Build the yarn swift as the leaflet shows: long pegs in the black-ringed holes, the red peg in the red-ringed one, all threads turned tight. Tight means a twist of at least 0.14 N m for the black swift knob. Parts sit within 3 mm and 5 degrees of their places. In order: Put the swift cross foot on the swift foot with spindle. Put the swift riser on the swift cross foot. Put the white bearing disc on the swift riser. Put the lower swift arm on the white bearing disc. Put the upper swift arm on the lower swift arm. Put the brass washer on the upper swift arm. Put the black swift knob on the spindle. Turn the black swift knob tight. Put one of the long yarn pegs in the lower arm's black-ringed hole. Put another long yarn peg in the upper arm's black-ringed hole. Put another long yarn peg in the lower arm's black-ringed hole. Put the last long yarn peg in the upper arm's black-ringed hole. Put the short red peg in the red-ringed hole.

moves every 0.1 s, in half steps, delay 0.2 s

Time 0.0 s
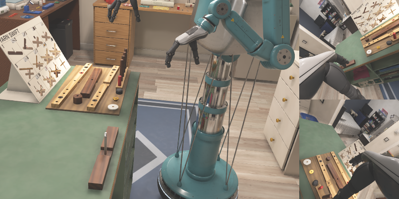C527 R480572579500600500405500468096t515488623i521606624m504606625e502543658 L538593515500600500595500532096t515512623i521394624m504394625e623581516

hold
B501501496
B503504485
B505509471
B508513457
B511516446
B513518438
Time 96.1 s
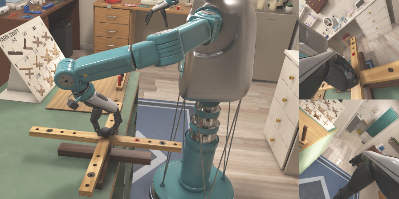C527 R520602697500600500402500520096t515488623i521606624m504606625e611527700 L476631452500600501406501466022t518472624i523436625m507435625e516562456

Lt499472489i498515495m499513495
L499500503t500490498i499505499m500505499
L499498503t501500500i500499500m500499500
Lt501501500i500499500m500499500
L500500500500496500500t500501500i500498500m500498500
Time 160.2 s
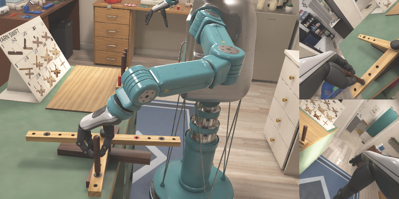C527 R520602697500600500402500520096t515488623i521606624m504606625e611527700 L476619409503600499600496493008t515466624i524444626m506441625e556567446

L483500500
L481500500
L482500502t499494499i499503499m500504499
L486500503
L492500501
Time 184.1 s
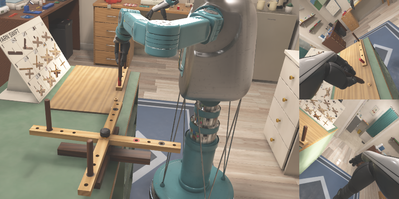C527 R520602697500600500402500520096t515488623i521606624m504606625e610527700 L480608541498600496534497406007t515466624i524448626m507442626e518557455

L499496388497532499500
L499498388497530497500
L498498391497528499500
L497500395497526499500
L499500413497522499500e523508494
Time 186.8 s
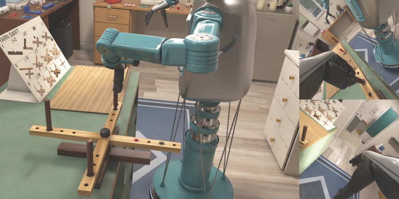C527 R520602697500600500402500520096t515488623i521606624m504606625e610527700 L480618499498600495493495400007t515467624i523447625m506442626e539561447

hold
hold
Lt499494498i500502499m500504498
L500498500t500498500i500501500m500501500
L500496500t500501500i500499500m500499500
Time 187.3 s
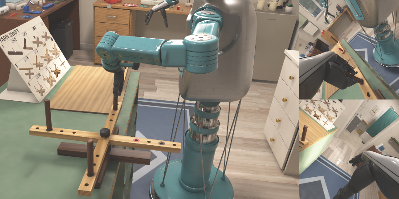C527 R520602697500600500402500520096t515488623i521606624m504606625e610527700 L480620499498600495493495400007t515467624i524447625m506442626e539561447

L500492500t500501500i500498500m500499500
L500478500t500502500i500498500m500498500
L500458500t500502500i500497500m500498500
L500432500t500505500i500493500m500495500
L500414506t500510500i500485500m500490500
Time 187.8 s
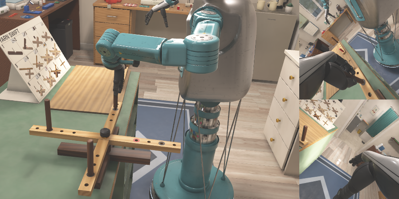C527 R520602697500600500402500520096t515488623i521606624m504606625e610527700 L480615499498600495493495400012t515469625i524445625m506439626e540561447

L501422538t501514500i500482500m500486500
L501442570t501509500i500486500
L501462593
L500474604502500499500m501499499e441484519
L502482608e435478525
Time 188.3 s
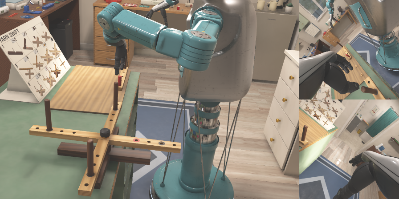C527 R520602697500600500402500520096t515488623i521606624m504606625e610527700 L480598511498600495493495400042t515482625i524426625m506424626e533559449

L502484609504500499500e430476531
L502486609e427476538
L502488608e425472545
L502494609
L502502609
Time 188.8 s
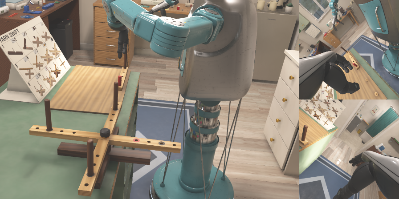C527 R520603697501600500402501520096t515488623i521606624m504606625e610527700 L480593540499600496493496400043t515482625i524425625m507425625e514552458

L502508609
L500512608504500499500
L500516608e437488579
L500520608e442488584
L502524608503498501500e449488590
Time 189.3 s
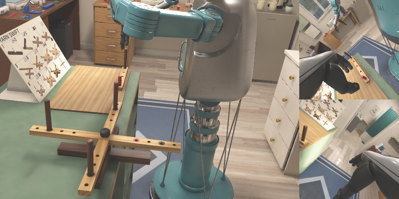C527 R520602697501600500402500520096t515488623i521606624m504606625e610527700 L481595569499600497493497400043t515482625i524425625m507425625e495548477

L501528606e455498594
L501530606e461504594
L499532606504500501500e467508600
L498534604e474512602
L500536602e481520598
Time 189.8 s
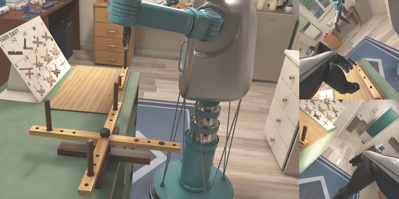C527 R520602697500600500402500520096t515488623i521606624m504606625e610527700 L481602597499600498493498400043t515482625i524425625m507425625e483547503

L500538602502500499500e488522599
L500538602e496524603
L498538598503500501500e503526592
L499534587e507530582
L499528564e509524562
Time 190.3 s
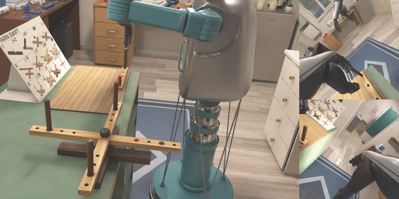C527 R520602697500600500402500520096t515488623i521606624m504606625e610527700 L481612624500600499493499400043t515482625i524425625m507425625e480552530

L497518541e508516540
L496510520e504508518
Le501504504
L498502501502500499500
hold
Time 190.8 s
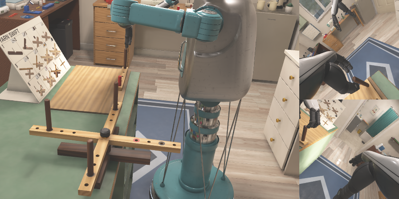C527 R520602697500600500402500520096t515488623i521606624m504606625e610527700 L481616634500600499493499400043t515482625i524425625m507425625e482556540

hold
L496514501t500494500i500505500m500505500
L494528502
L492544503t500494500i500505500
L492550501t500494500i500505500m500505500
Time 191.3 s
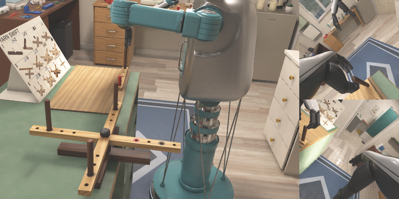C527 R520602697500600500402500520096t515488623i521606624m504606625e610527700 L481619634500600500493500400035t515478625i524429625m507429625e482558540

L496552499500498500500t500495500i500505500e502524506
L498548501t500495500i500505500m500505500e502520506
L500540500t500495500i500505500m500505500
L500530500t499495500i500505500m500505500
L500516500t499495500i500505500m500505500
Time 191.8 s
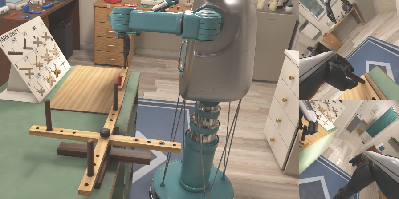C527 R520602697500600500402500520096t515488623i521606624m504606625e610527700 L479631634500600500494500400021t516471625i524436625m507435625e482565541

Lt500495500i500506500m500505500
L500500500t500494500i500506500m500505500
Lt500499500i500506500m500502500
Lt500495498i499502499
Lt501491496i499502498m499503498
